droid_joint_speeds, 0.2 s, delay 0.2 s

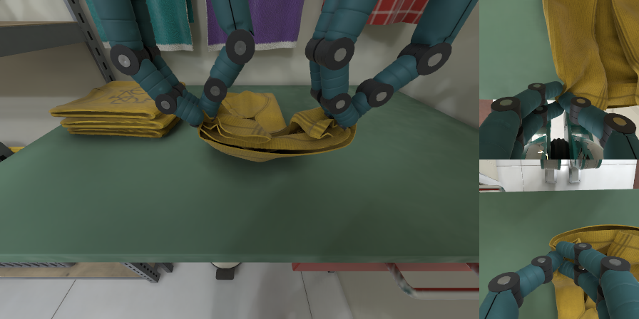R joints 95 57 -75 125 100 -82 -4, 329 -96 987, -5 6 -100, -2 100 6, 0, tips 0 -4 146, 12 5 146, -12 5 147. L joints 101 48 -80 119 -79 78 2, 331 37 988, -5 -7 -100, 1 -100 7, 0, tips 0 8 145, 12 -5 147, -12 -1 146. Torso joints 484. Base. Head 0 42. Camera 192 0 1047, 74 0 -67, 0 -100 0

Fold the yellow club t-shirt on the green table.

[0.15, 0.02, 0.12, -0.14, 0.21, -0.15, -0.10, 1.00, 0.000, 0.000, 0.000, 0.000, 0.000, 0.000, 0.000, 0.000, 0.000, 0.21, 0.06, 0.04, -0.13, 0.24, 0.09, -0.14, 1.00, 0.000, 0.000, 0.000, 0.000, 0.000, 0.000, 0.000, 0.000, 0.000, -0.002, 0.000, 0.000, 0.00, 0.00, 0.00]
